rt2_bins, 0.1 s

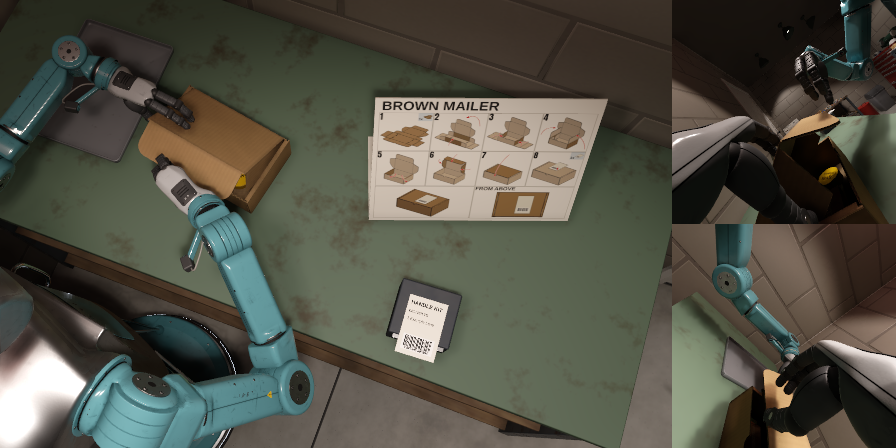R 419 -7 991, 30 42 -86, 22 85 49, 30, tips 15 24 124, 21 70 125, 4 69 125. L 530 88 941, 1 -65 -76, -11 75 -65, 86, tips 15 5 122, 21 -97 125, 4 -97 125. Base. Camera 178 -479 2173, 25 13 -96, 48 -87 0

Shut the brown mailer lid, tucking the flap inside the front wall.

0 131 129 121 128 128 125 174 128 128 128 128 128 128 128 128 128 128 128 128 128 128 128 1 128 128 128 128 128 128 128 128 128 128 128 128
